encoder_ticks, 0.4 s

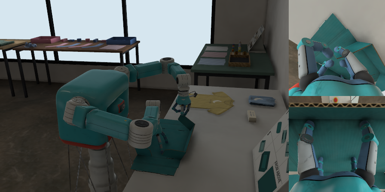R joints 82 29 -75 115 -99 89 -124, 336 -37 12, 0 0 -100, 71 70 0, 126, tips 0 -73 123, 73 0 123, 0 73 123, -73 0 123. L joints 81 63 -70 111 -87 88 67, 440 230 72, 0 0 -100, 100 4 0, 6, tips 0 0 123, 19 0 91, 0 -19 91, -19 0 91. Torso joints 347. Base. Camera 689 -1294 781, -28 89 -35, 96 28 -4
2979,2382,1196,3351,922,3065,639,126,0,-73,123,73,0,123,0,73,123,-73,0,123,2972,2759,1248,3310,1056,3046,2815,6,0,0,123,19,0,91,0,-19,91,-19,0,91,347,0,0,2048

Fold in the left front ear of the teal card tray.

2971,2381,1187,3351,909,3058,639,117,0,-66,125,68,0,124,0,70,125,-68,0,125,2958,2793,1261,3320,1072,3050,2599,6,0,0,123,19,0,91,0,-19,91,-19,0,92,346,0,0,2048
